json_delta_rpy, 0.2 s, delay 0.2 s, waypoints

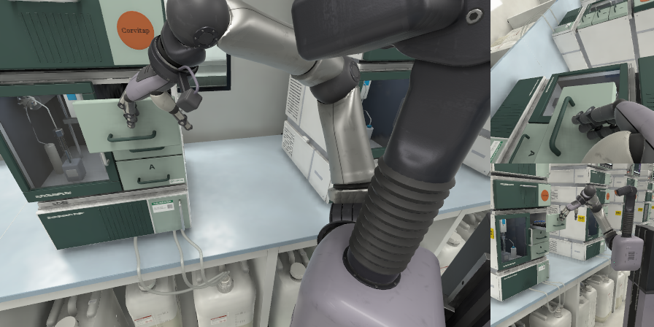R 421 -10 463, 18 -38 -91, 91 42 1, 81, tips 13 -10 103, 18 89 104, 3 90 105, -10 89 102. Camera 93 262 635, 42 -74 -53, -86 -51 2

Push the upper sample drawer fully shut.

{"arm": {"position": {"x": 50.0, "y": -49.4, "z": -0.4}, "rotation": {"roll": 0.2, "pitch": 0.2, "yaw": 0.1}, "thumb": {"thumb_x": 0.0, "thumb_y": -0.2, "thumb_z": -0.1}, "index": {"index_x": 0.0, "index_y": 0.1, "index_z": -0.2}, "middle": {"middle_x": 0.1, "middle_y": -0.6, "middle_z": -0.3}, "ring": {"ring_x": -2.0, "ring_y": 1.8, "ring_z": 0.1}}}
